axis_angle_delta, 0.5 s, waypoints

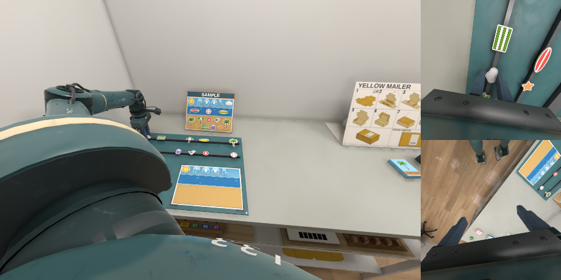R 407 -85 505, 0 0 -100, 0 100 0, 110. L 293 720 27, 0 -1 -100, -76 -65 1, 24. Base. Head 45 42. Camera 88 59 548, 53 52 -67, 71 -71 0

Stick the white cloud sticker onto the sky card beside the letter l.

right position: 0.0 0.0 0.0
left position: 0.4 -0.7 1.7; rotation: 0.61 -0.79 0.10 0.3; gripper: 2.0
base: 0.0 0.0 0.0
